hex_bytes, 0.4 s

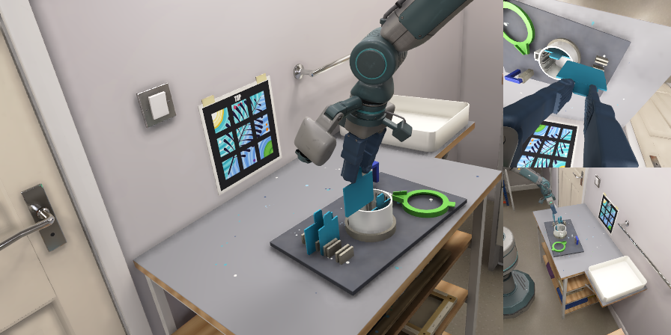R 129 411 753, -19 95 23, -78 -1 -62, 23. Camera 619, -7 44 90, 99 17 0

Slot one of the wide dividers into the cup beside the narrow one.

7234D890D7FC7F97F4FFF
